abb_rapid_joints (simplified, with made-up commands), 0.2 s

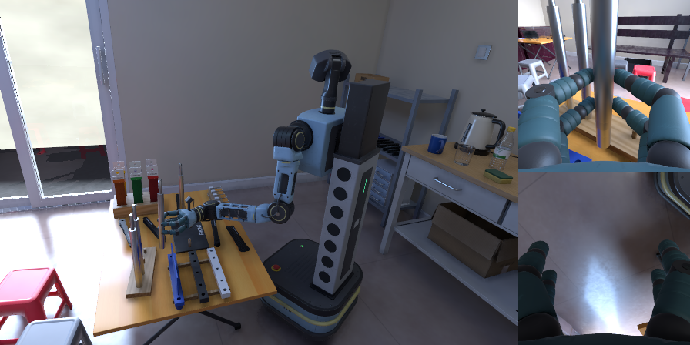R joints 15 53 -27 111 -127 95 91, 406 -301 581, -1 0 -100, -53 85 0, 112, tips 19 -66 131, 19 66 131, -19 66 131, -19 -66 131. L joints -11 6 21 90 93 60 11, 357 603 621, 16 99 3, 99 -16 0, 15, tips 18 16 129, 19 -16 130, -19 -16 130, -19 16 130. Torso joints 470. Base. Camera -519 1167 1303, 56 -72 -40, -77 -63 6
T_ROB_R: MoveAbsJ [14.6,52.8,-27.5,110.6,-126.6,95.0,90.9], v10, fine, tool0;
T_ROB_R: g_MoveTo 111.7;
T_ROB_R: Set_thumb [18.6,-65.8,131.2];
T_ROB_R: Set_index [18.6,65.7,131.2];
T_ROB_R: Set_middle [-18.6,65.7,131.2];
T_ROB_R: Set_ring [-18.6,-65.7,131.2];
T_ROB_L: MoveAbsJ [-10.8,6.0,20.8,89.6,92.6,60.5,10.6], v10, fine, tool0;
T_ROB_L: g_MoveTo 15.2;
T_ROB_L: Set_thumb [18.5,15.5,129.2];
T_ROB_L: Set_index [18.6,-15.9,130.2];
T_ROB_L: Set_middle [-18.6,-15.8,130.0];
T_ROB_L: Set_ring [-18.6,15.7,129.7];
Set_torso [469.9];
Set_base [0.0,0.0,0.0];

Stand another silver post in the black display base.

T_ROB_R: MoveAbsJ [14.5,52.8,-27.5,110.5,-126.6,95.0,90.9], v10, fine, tool0;
T_ROB_L: MoveAbsJ [-27.3,2.3,14.0,103.0,87.9,58.8,16.8], v400, fine, tool0;
T_ROB_L: g_MoveTo 0.8;
T_ROB_L: Set_thumb [18.5,-4.3,119.6];
T_ROB_L: Set_index [18.6,15.9,111.9];
T_ROB_L: Set_middle [-18.6,15.2,111.8];
T_ROB_L: Set_ring [-18.6,-15.2,111.7];
